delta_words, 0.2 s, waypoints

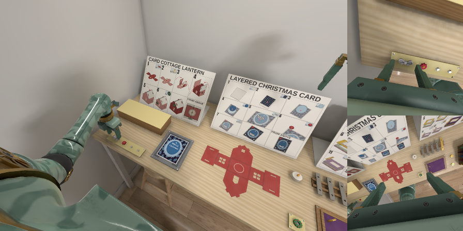R 462 241 315, 0 100 0, 79 0 -62, 110. L -302 614 467, 0 100 -1, 88 -1 -48, 54. Base. Head 29 46. Camera 659, 0 72 70, 100 0 0

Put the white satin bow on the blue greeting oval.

R right 0 L up 1 tipleft 1 close 1 B500500500
